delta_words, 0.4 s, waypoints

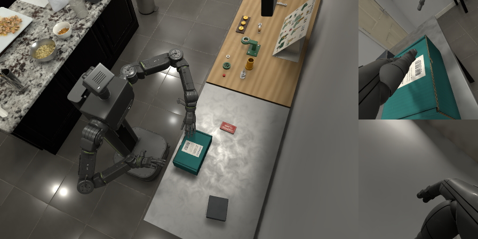R -207 1332 367, 94 23 -26, 23 -97 -3, 81, tips 12 -11 103, 20 87 105, 5 90 105, -8 34 56, -18 33 50. L -63 1401 630, -1 100 -6, 11 6 99, 24, tips 47 -87 63, 23 -119 84, 4 -129 86, -15 -122 82, -33 -104 71. Base. Camera 1549, -8 90 43, 100 9 0

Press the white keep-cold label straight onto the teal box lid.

R left 1 away 1 tipaway 0t500500500i500501500m500500500r500500500l500500500 L right 2 up 42 away 99 tipaway 2 ccw 23t500500500i501497496m500501501r500500500l500500500 B500500500
